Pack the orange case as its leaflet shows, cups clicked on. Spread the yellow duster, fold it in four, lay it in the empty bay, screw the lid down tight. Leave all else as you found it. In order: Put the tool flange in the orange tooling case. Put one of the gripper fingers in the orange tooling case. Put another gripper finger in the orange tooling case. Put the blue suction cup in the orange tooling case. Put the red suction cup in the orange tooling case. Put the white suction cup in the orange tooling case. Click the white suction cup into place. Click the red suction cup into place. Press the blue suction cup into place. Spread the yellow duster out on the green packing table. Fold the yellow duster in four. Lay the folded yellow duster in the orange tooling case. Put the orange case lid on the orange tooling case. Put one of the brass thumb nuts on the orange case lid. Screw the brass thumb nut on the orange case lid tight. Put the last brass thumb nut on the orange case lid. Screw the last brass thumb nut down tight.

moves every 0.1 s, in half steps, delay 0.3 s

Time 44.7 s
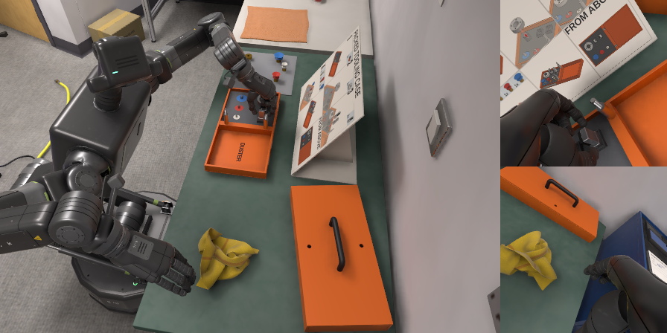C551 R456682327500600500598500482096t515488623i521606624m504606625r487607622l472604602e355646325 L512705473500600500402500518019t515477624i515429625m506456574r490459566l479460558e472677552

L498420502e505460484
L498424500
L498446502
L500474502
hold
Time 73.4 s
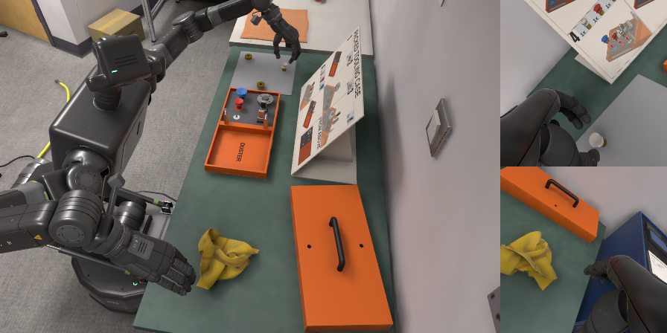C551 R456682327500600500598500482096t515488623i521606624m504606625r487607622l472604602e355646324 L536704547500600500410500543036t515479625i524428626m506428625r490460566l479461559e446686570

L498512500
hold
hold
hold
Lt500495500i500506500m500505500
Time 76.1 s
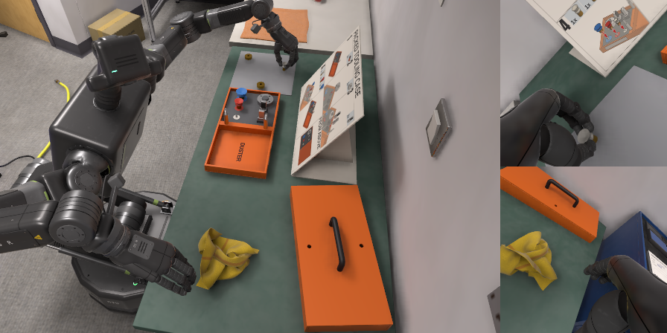C551 R456682327500600500598500482096t515488623i521606624m504606625r487607622l472604602e355646324 L536709547500600500410500543010t515466624i523442625m506441625r491459558l479459553e444686570

L454448434r500499499
L445466419
L441482413t501489497i499506498m500505498r500498499
L440492410t501488496m500506498
L438496408t501486496i499507498
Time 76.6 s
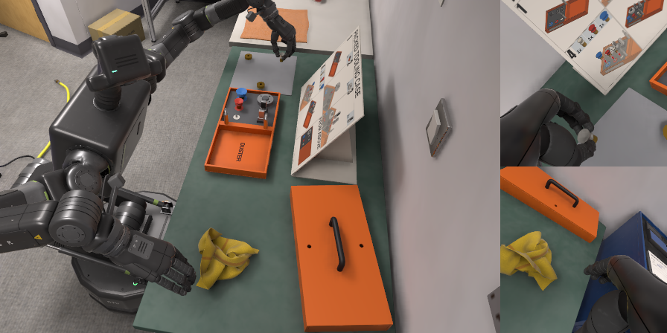C551 R456682327500600500598500482096t515488623i521606624m504606625r487607622l472604602e355646324 L531696539500600500410500543010t515466624i523442625m506441625r490458557l478458551e446685570

L438498408m500507497e498492504
L440498408i499508498
L440498410
L440498410
L438498410
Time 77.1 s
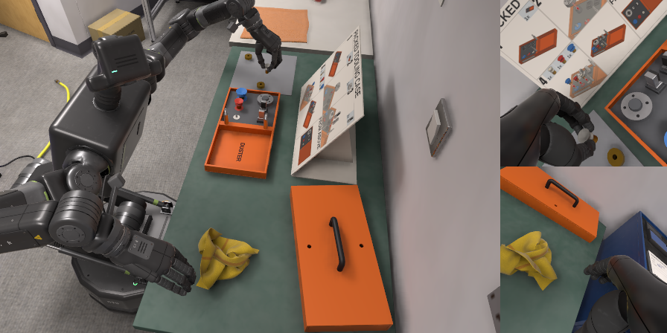C551 R456682327500600500598500482096t515488623i521606624m504606625r487607622l472604602e355646324 L516693517500600501410500543009t515465624i524442625m506441625r490457556l478458551e443684571

L440498408
L440498408
L441502413
L448516427e551490468
L461532444e534494477
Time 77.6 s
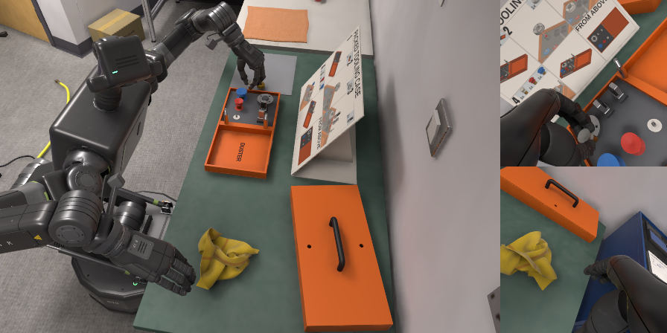C551 R456682327500600500598500482096t515488623i521606624m504606625r487607622l472604602e355646324 L500693492500600500410500543009t515466624i524443625m507441625r490457556l478458551e454682566

L477540468
L489536487
L496522500
hold
hold
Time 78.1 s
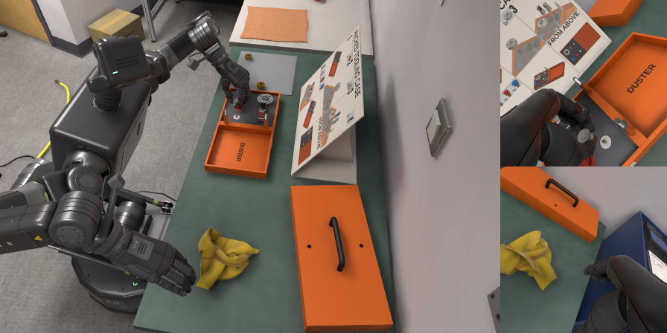C551 R456682327500600500598500482096t515488623i521606624m504606625r487607622l472604602e355646324 L491700477500600500410500543008t515466624i524443625m507441625r490457556l478458551e462682561

hold
hold
hold
L500498502
Lt503485495i498507497
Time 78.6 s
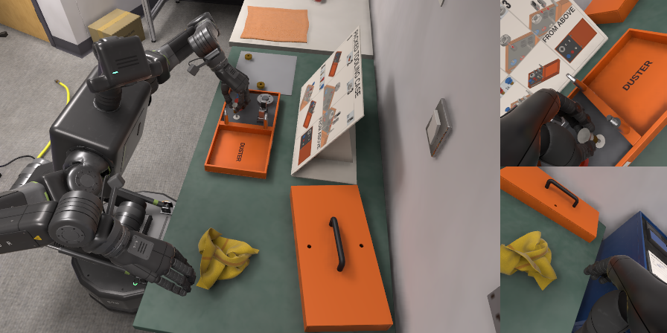C551 R456682327500600500598500482096t515488623i521606624m504606625r487607622l472604602e355646324 L491702477500600500410500543010t515467624i524443626m507440625r490457556l478458551e461683561

hold
hold
L500504502
L500508502
L498510502
L498508502
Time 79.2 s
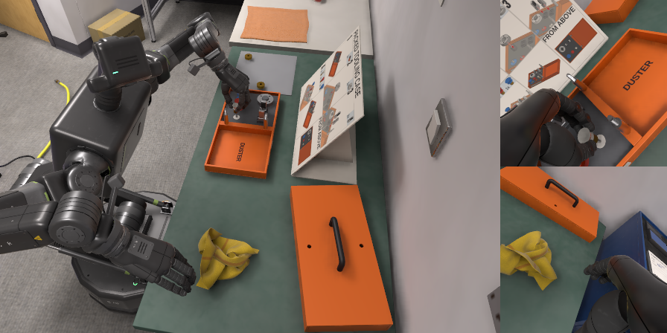C551 R456682327500600500598500482096t515488623i521606624m504606625r487607622l472604602e355646324 L491702477500600500410500543011t516467624i524442625m507440625r490457556l478458551e461683562

L498510502
L498512502
L498514502
L498514502
L498510502
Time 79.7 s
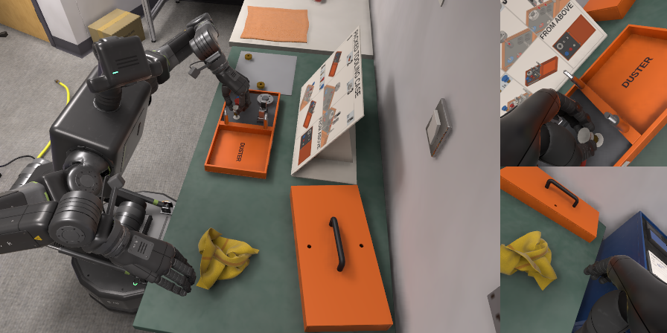C551 R456682327500600500598500482096t515488623i521606624m504606625r487607622l472604602e355646324 L491705478500600500410500543011t516467624i524442625m507440625r490457556l478458551e460684562

hold
hold
Lt500489497i498506498m499506498
Lt500496499i499502499m500502499
Lt500501500i500499500m500499500
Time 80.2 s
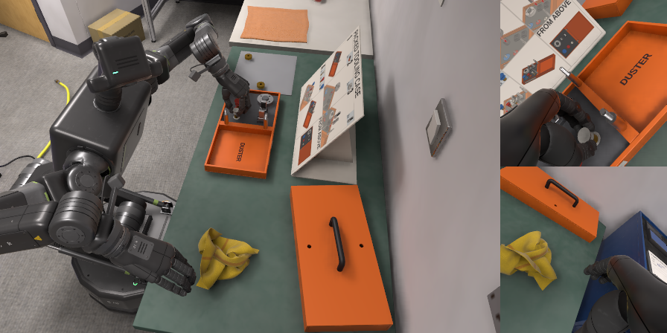C551 R456682327500600500598500482096t515488623i521606624m504606625r487607622l472604602e355646324 L491707478500600500410500543011t516467624i524442625m507440625r490457556l478458551e459685563

Lt500501500i500499500
Lt500502500i500499500m500498500
Lt500502500i500498500m500498500
Lt500506500i500493500m500495500r500501501l500501501
Lt500507500i500490500m500492500r500500503
L500498500t499505500i499492500m500494500r500501504l500501504
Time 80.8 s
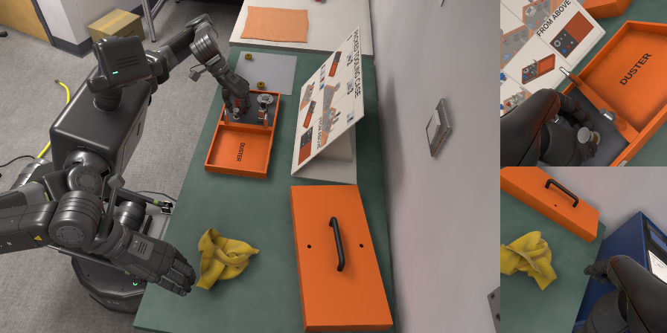C551 R456682327500600500598500482096t515488623i521606624m504606625r487607622l472604602e355646324 L491707478500600500410500543015t516469624i525439626m506438626r490457556l478458551e459685563

Li499497500m500497500r500503505
Lr500502506l501501506
Lr500500504
Lr500499503l501501504
Lr500500502
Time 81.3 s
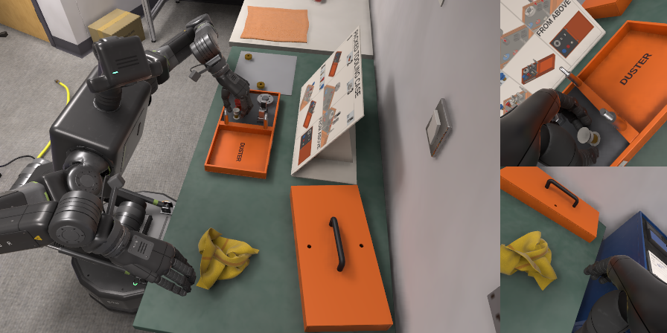C551 R456682327500600500598500482096t515488623i521606624m504606625r487607622l472604602e355646324 L491708478500600500410500543030t515475624i524430626m506430626r490460562l478460556e459685563

hold
Lr500501501
L498496502
L498492502
L498486502t500497500i500504500m500503500
L498470500t500495500i500506500m500506500
L498456500t500495500i500506500
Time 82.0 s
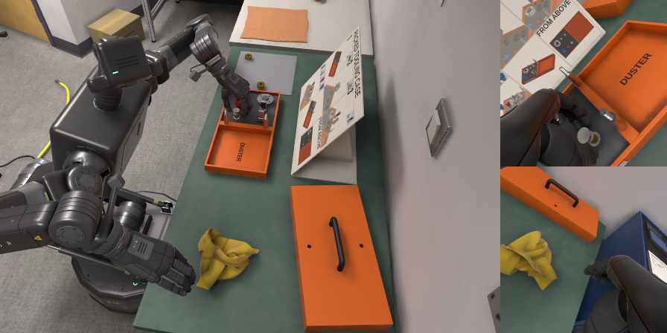C551 R456682327500600500598500482096t515488623i521606624m504606625r487607622l472604602e355646324 L491707478500600500410500543031t515476624i524430626m506430626r490460566l479461559e459685563

L498458500t500495500i500506500m500506500
L498470502t500496500i500506500m500506500
L498484502t500496500i500506500m500506500
Lt500495500i500507500m500506500
Lt500495500i500507500m500506500
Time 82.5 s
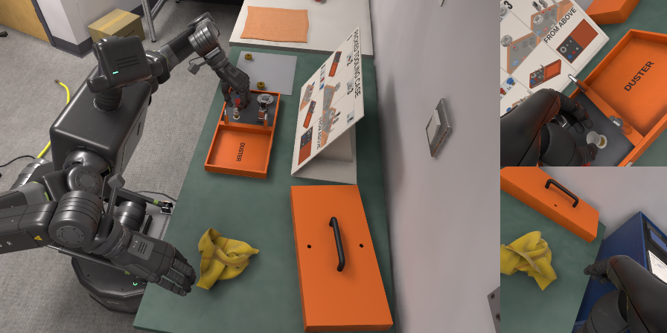C551 R456682327500600500598500482096t515488623i521606624m504606625r487607622l472604602e355646324 L491700478500600500410500543019t515470624i524437626m506436626r490460566l479461559e462682561

Lt500495500i500507500m500506500
Lt500495500m500505499
Lt500495500
hold
Lt500491497i499505498m500505498r500500499l500500499
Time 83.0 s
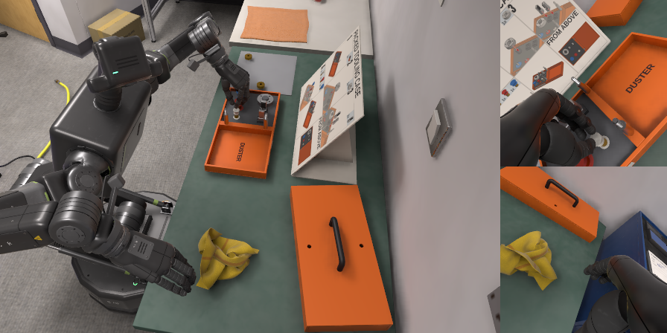C551 R456682327500600500598500482096t515488623i521606624m504606625r487607622l472604602e355646324 L491699478500600500410500543000t515463625i524448626m506447626r490460566l479461559e462682561

Lt502480491i497510495m499510495r500500497l500500498
L498500502t502478490i497511495m499511495l501500497
L498516502t501487494i498506497m499506497r500500497l501499497
L496532504t500497498i499502499m499501499r500500497
L496538504t500500499i499500500m498500500r500500497l500500498
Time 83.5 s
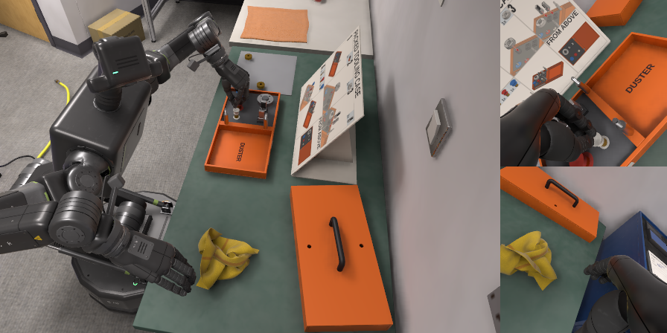C551 R456682327500600500598500482096t515488623i521606624m504606625r487607622l472604602e355646324 L491699478500600500410500543000t515457624i524451625m506451624r490460564l479461558e462682561

L496532502r500500497l500500498
L496528504r500499498l500499498
L498524504t501489496i499505498m500504498l500499500
L497504506t501494498i500503499m500502499r500499501
L497484512r500500502l500501502
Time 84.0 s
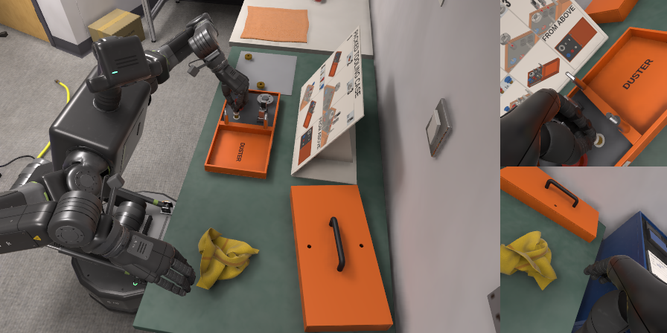C551 R456682327500600500598500482096t515488623i521606624m504606625r487607622l472604602e355646324 L491704478501600499410502543000t515460623i523452625m505451624r490460560l479460554e460684563

L504478541t501493498i499502499
L510478569t501492498i498503499m500502499
L508502565t501491498m500503499
L503524538t501491497i498505498
L503534514t501490497m500504498
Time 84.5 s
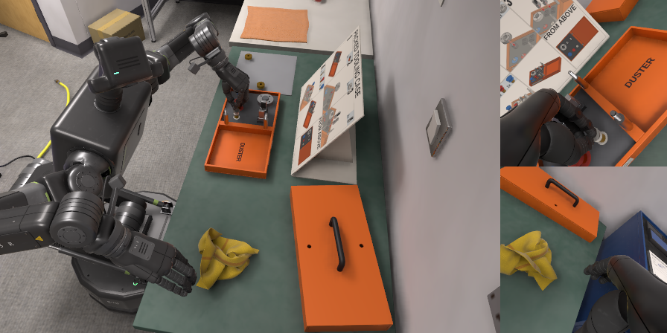C551 R456682327500600500598500482096t515488623i521606624m504606625r487607622l472604602e355646324 L492701483500600500410500543000t515458623i524451625m505451624r490459561l479460555e453684566

L502528504t501489496i498506497m500505497
Lt501488495r500499499
L500520504t502487495i498507497m500506497l500499499
L501498510t502486494
L504478522t502485494i498508497
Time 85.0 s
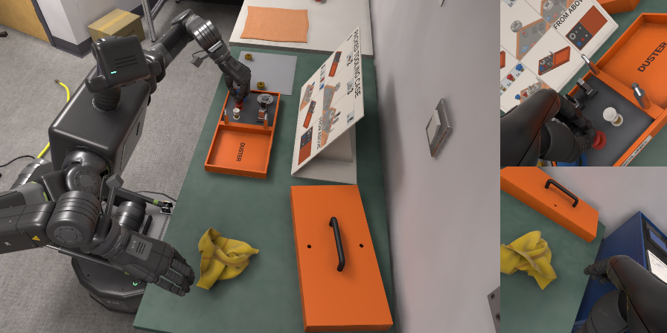C551 R455682327500600501598500482096t515488623i521606624m504606625r487607622l472604602e355646324 L492703489501600499410501543000t515457623i523450625m506451624r490459561l479461556e445684570

L509476553t502484493i498509496m499507496r499500499
L511484577t502483493l501500499
L508510565t502482492i497510496m498508495
L503528532t502481492r500500499
L501534508t502481491m498509495l500500499
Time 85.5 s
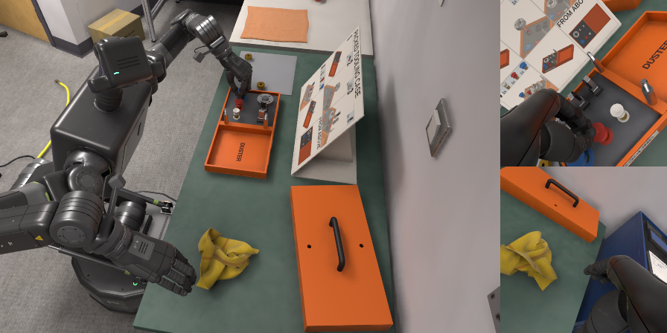C551 R456682327500600500598500482096t515488623i521606624m504606625r487607622l472604602e355646325 L494701496500600500410500543000t516457623i524451625m507451624r490458560l478460555e438684573

L500528502t502480491i496511495
L500524502t503483492i497508496m501508496r500499498l500499498
L500512504t504478490i497510495m502508495
L500494504t504477489i497511495m501510494
L498476502t503476488
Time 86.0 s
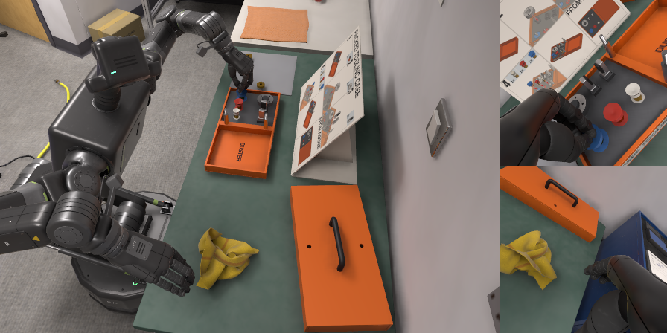C551 R455682327500600501598500482096t515488623i521606624m504606625r487607622l472604602e355646324 L495704502502600499410502543000t514455623i523452625m503453623r490459559l478460553e431683574

L498472500t503477488i494512494
Lm501508495
Li495512494r500499499
Lt505484490i498515493
Lt505483490
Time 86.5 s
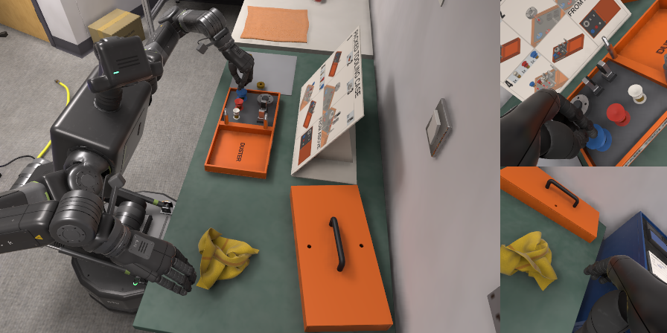C551 R456682327500600500598500482096t515488623i521606624m504606625r487607622l472604602e355646325 L495700503500600500410500543000t514445619i522452625m505460619r490458557l478459552e434683574

Lt503486492i495509496r500499498l500499499
Lt502494497i497505497m500499500l500499498
Lt501502501i499502498m500496502r500499498
L500500498t499510504i500498499m501492504r499499498l500499498
Lt499512505i501497501m501492505r499500500l500500501
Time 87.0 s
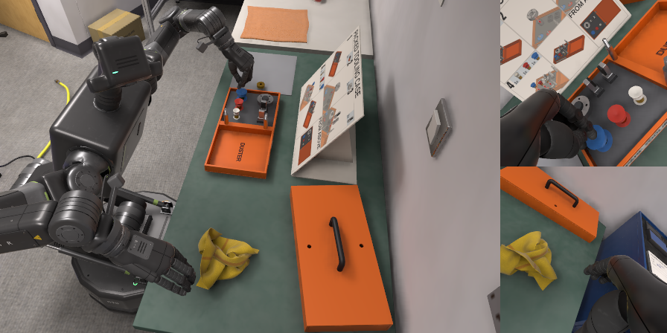C551 R456682327500600500598500482096t515488623i521606624m504606625r487607622l472604602e355646325 L495700503500600500410500543000t515444619i524454624m505460619r490456555l478458551e434683574

Lt498512504m500492504r500501503l501501502
Lt497512504r500502504l501502504
Li501499501r500502504
Lm500492505l501501502
Ri501500500r500492501l500499501 Lt496512503m499492505l501501502
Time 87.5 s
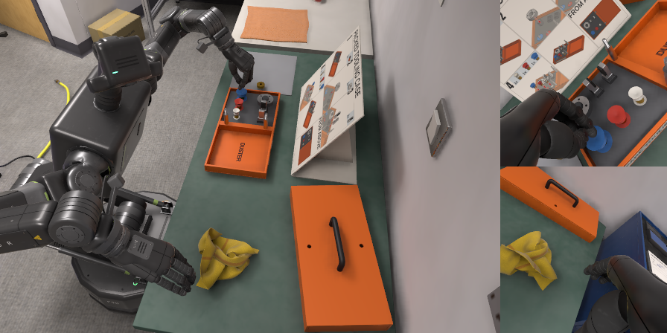C551 R456682327500600500598500482096t515488623i521606624m504606625r487607622l472604602e355646324 L495700502500600500410500543000t516446619i525452624m505458619r490457557l478458552e434683574

Ri502500500m501500500r500462496l502480507 Li501498501r500500501
Rm502500500r502437471l505448498
Rm502500500r502447450l507438471 Li502498501
Ri501500500r502475452l505460452 Lm499491506
Rr501496474l502487464 Lt495511503i502497501
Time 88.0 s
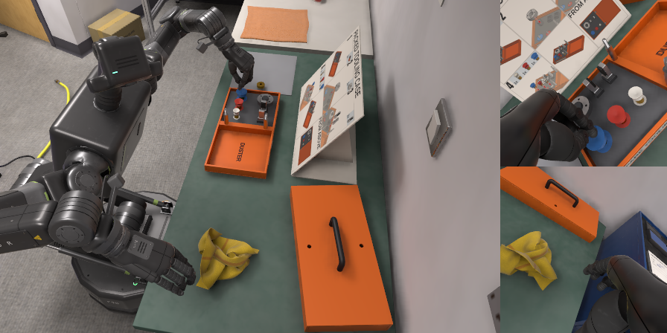C551 R456682327500600500598500482096t515488623i523605624m505606625r487565615l474579609e355646324 L495700502500600500410500543000t516447618i526452625m505459619r490458560l479460555e434683574

Rl500500483
Rr500500498
R507496511500498500500t500505501i500491501m500494500r500500498l500501497 L498488502t495513503i502495501m498489506r500500501
R520492526500494500500t500511501i500486501m500489500 L498470502t494522504i503487503m498481507r500500502l500500502
R538486548500488500500t500511501i500487500m500488500 L500448498t494531505i503477504m498470508
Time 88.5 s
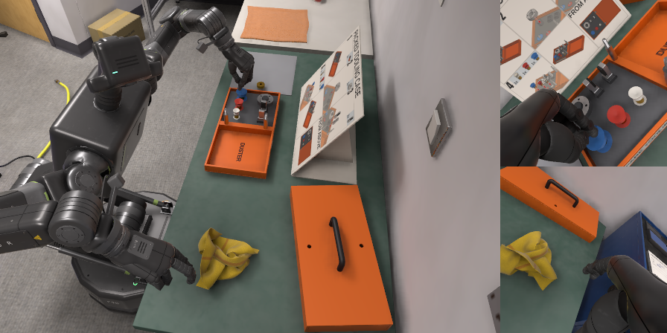C551 R456682327500600500598500482096t515488623i524605624m506606625r490540567l478538561e355646324 L495700502500600500410500543000t516448618i527452625m505460619r490458560l479460555e434683574

R554482569500484500500t500513500i500489500m500488500 L503430492t494530503i501479501m498475504r500500502e553490487
R565478582500480500500t500512500i500488500m500488500 L506428474500502500500t499517501i499486500m500483500r500500502l500500502
R569476586500478498500t500512500i500487500m500488500e577442511 L513440445500504500500t501507500i497493498m501491499r500500502
R569476586502478498500t500513500i500489500m500488500e578442521 L517460415500508500500t502501501i497497499m502495500r500500502l500500502
R571476587502478498500t500511500i500495500m500490500e580448523 L523470400500508500500t502500501i497499499m502499500e610474431
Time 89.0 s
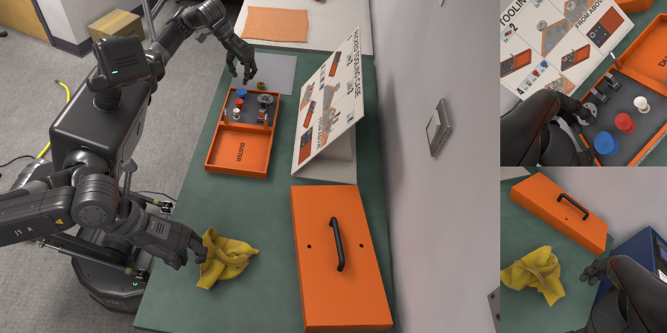C551 R466678340499600500600501493067t515505624i524585625m506589625r490540566l478539560e366639323 L496688501500600500410500543037t510480622i529427628m502430626r490458563l478460557e444682570

R571474589502478498500t500503500i500497500m500495500e589462514 L523474394500510500500t502499501r500501501
R569474588500478498500t500502500m500497500e596476506 L524476392500510500500t502499501m501500500r500501501l501501501
R567474588500480498500i500498500e600488503 L524476390500510498500m501500500
R567476588502480498500t500507499i500496499m500496499r500501498l501500498e606496503 L524476390500508498500i499501499
R558480575502482498500t500501500i500499500m500499500r500501500l501500500e592500506 L523478394500508500500t501500500
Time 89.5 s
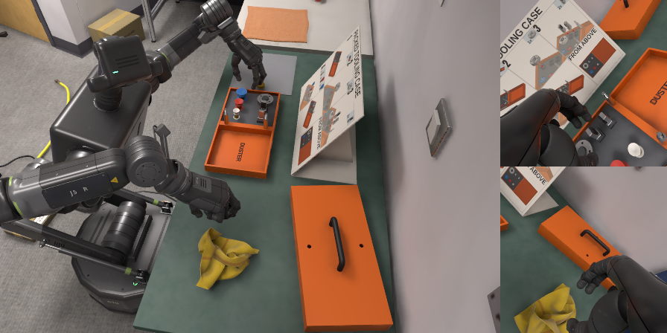C551 R484673362499600500599501511043t515517624i524574625m506576625r490540566l478539560e388627327 L501680477499600500413499550042t513482624i525425626m505425626r490459565l478460559e470676553

R543482556502486498500i500501500r500500501e567500510 L521476393498510500500
R525488532500492498500t500498500l500500501e542502506 L519478403498508498500i499500500
R509492515 L515482423498506498500
Ri500501500 L508488451
L504494478t501500501
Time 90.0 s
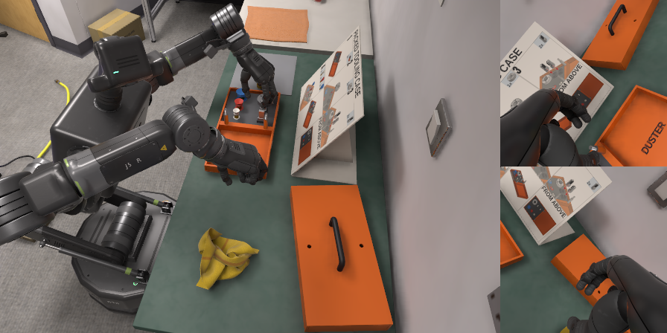C551 R497669378499600500597501525039t515519624i524573625m506574625r490540566l479539560e407626329 L508675450500600500417499556041t514481624i524426625m506425626r490460566l479461560e486668530

hold
hold
L498498504500502500500t500499500
hold
hold
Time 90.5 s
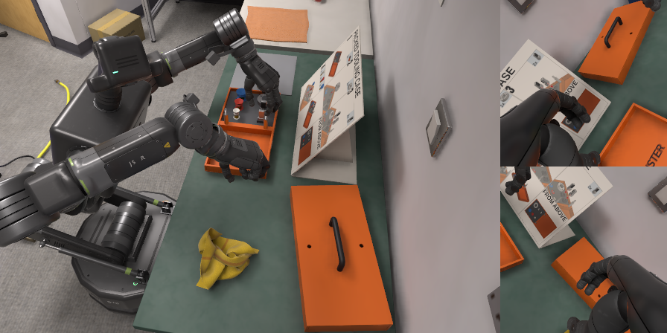C551 R497668378500600500597500525040t515519624i524574625m506574625r490540566l479539560e408626329 L509673444500600500418500557041t515481625i523426626m506425626r490460566l479461560e488666525

hold
L498498500
R498496502
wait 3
B499497500
B495489500
B489478500
R493496493 B483467500
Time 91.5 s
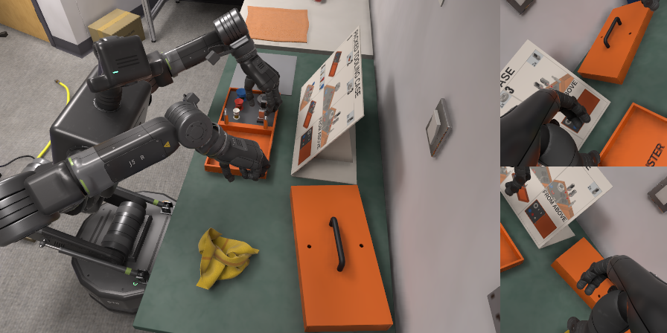C551 R497668378500600500597500525040t515519624i524574625m506574625r490540566l479539560e408626329 L509673444500600500419500558040t515481625i523426626m506425626r490460566l479461560e488667524

B478457500
B474449500
B472445500
B471443500
B472444500
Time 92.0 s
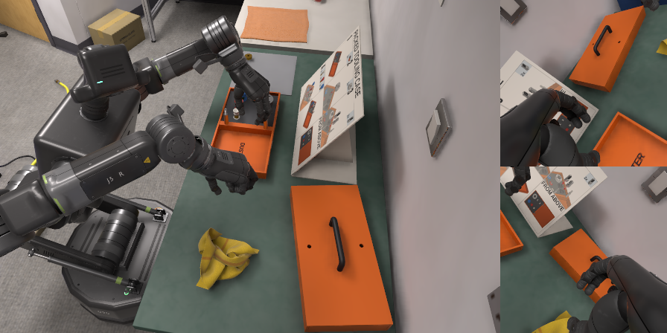C551 R488668367500600500597500525040t515519624i524574625m506574625r490540566l479539560e398626317 L500673432500600500419500558040t515481625i523426626m506425626r490460566l479461560e479666513

B473446500
B476453500
B479460500
B485471499
B491482500
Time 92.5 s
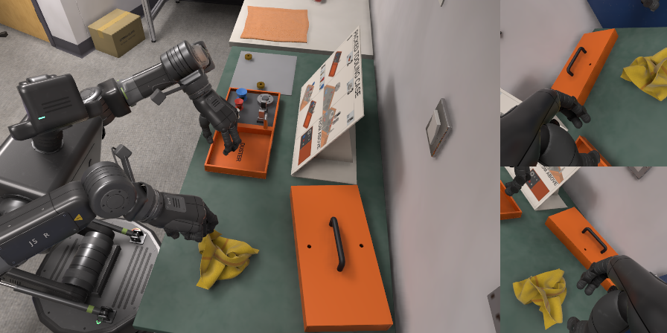C551 R466668337500600500597500525040t515519624i524574625m506574625r490540566l479539560e375626287 L478673402500600500419500558040t515481625i523426626m506425626r490460566l479461560e456667482

hold
hold
hold
hold
hold
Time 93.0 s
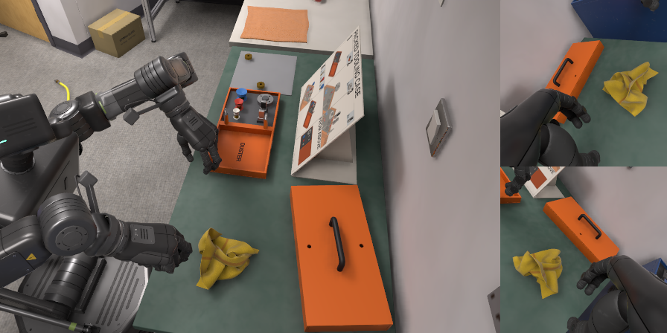C551 R458668327500600500597500525040t515519624i524574625m506574625r490540566l479539560e370626279 L471673392500600500419500558040t515481625i523426626m506425626r490460566l479461560e450667474

hold
hold
hold
hold
R496496498
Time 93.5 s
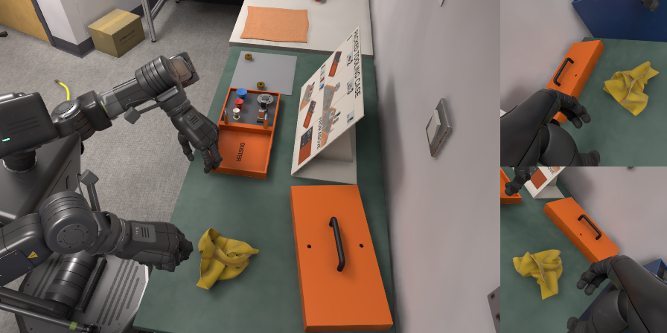C551 R459668328500600500597500525040t515519624i524574625m506574625r490540566l479539560e369626279 L471673393500600500419500558040t515481625i523426626m506425626r490460566l479461560e450667474

R493492487500502498500
R490490475500506498500
R487486461500508496500e475508488
R482484448502510496500e463510483
R476482436503512494500e456516478
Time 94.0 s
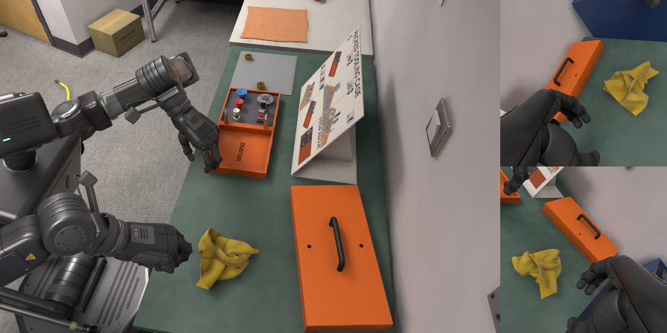C551 R458667326501600500597499524040t515519624i524574625m506574625r490540566l479539560e369626278 L471673393500600500419500558040t515481625i523426626m506425626r490459566l479461560e450667474

R470482427505514494500e450524474
R465486421505516494500e446532471
R461490416507516495500e443540469
R455494418508516495500e441548467
R453502418512514495500e441558465
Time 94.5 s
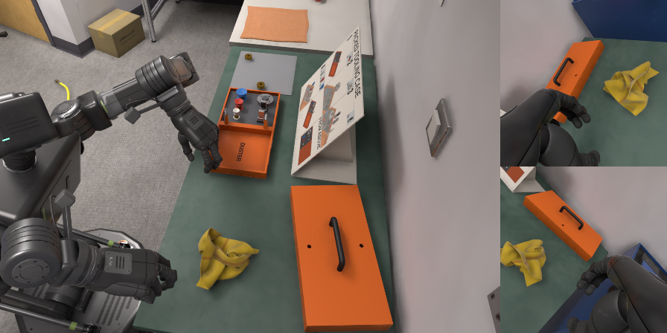C551 R453664311505600503599495514040t515519624i524574625m506574625r490540566l479539560e359630273 L471673393500600500419500558040t515481625i523426626m506425626r490460566l479461560e450667474

R451512423514512495500e445566463
R454520432516508495500e453576464
R457530444516506497500e463584465 L498498502
R466540457518500498500e475592466
R474544472518496498500e489594469
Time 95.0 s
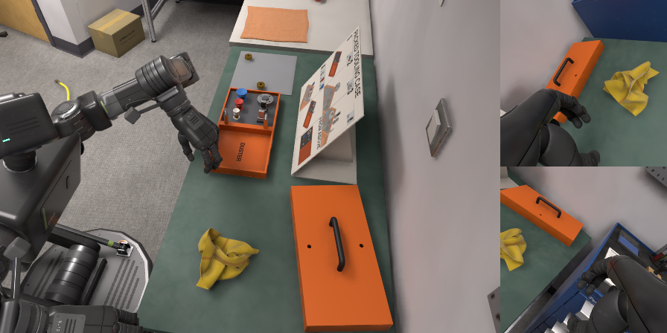C551 R442666290511598514599489500040t515519624i524574625m506574625r490540566l479539560e341648262 L471673393500600500419500558040t515481625i523426626m506425626r490460566l479461560e450666474

R483546490518490498500e504594472
R491548509516484499500
R502546528514480499500e534588479
R510544545512474499500
R517538562508470499500e567578486
